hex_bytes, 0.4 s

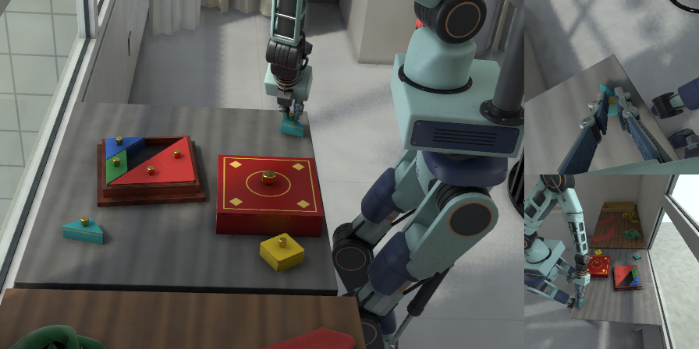R 130 885 1585, 13 81 57, 97 0 -23, 14. Camera 943, 4 56 83, 100 -7 0

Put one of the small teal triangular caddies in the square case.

8B470E5A38C27EC6F8FF6
